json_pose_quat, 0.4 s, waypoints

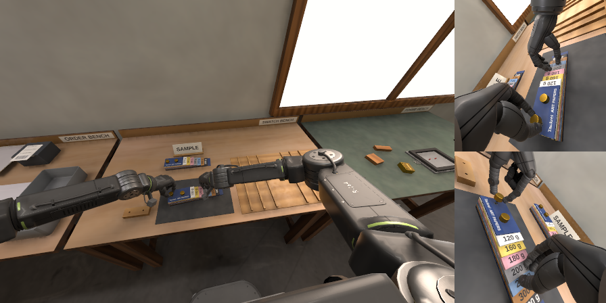R 506 14 28, 1 2 -100, 84 55 2, 14, tips 13 26 105, 18 53 105, 3 53 105, -11 54 102, -23 55 92. L 495 162 58, 0 0 -100, -74 67 0, 5, tips 13 -27 105, 13 -52 106, 5 -37 54, -8 -35 49, -18 -34 45. Base. Camera 130 -13 625, 70 -12 -70, -17 -98 0
{"right": {"position": [0.506, 0.014, 0.028], "rotation": [0.002, 0.476, 0.879, 0.012], "gripper": 0.014, "thumb": [0.013, 0.026, 0.105], "index": [0.018, 0.053, 0.105], "middle": [0.003, 0.053, 0.105], "ring": [-0.011, 0.054, 0.102], "little": [-0.023, 0.055, 0.092]}, "left": {"position": [0.495, 0.162, 0.058], "rotation": [0.001, 0.407, -0.914, -0.001], "gripper": 0.005, "thumb": [0.013, -0.027, 0.105], "index": [0.013, -0.052, 0.106], "middle": [0.005, -0.037, 0.054], "ring": [-0.008, -0.035, 0.049], "little": [-0.018, -0.034, 0.045]}, "base": [0.000, 0.000, 0.000]}

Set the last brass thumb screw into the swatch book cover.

{"right": {"position": [0.505, 0.012, 0.015], "rotation": [-0.001, 0.477, 0.879, 0.001], "gripper": 0.019, "thumb": [0.013, 0.027, 0.104], "index": [0.018, 0.059, 0.107], "middle": [0.004, 0.055, 0.107]}, "left": {"position": [0.495, 0.163, 0.053], "rotation": [0.002, 0.406, -0.914, -0.001], "gripper": 0.000, "thumb": [0.013, -0.035, 0.102], "index": [0.014, -0.043, 0.103], "ring": [-0.008, -0.034, 0.049], "little": [-0.017, -0.034, 0.045]}}
